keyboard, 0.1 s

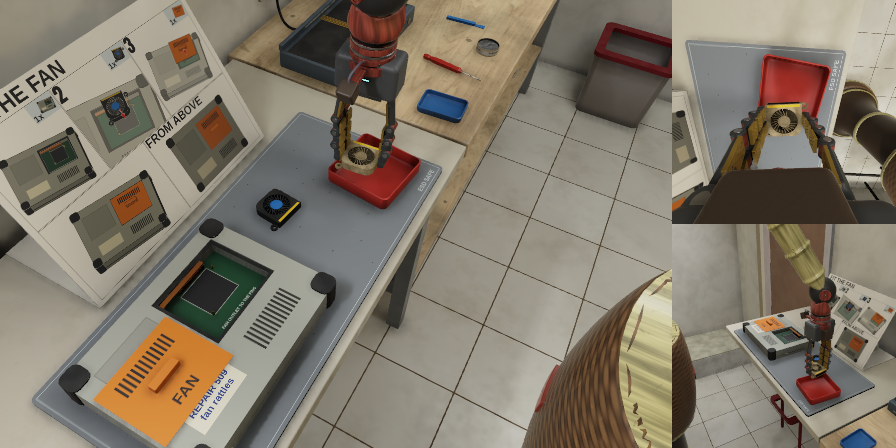R 61 617 655, -1 100 -1, 92 1 -39, 55. Camera 707, 2 78 63, 100 -3 0

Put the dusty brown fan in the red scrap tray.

> d6 f4 w7 e3 x6
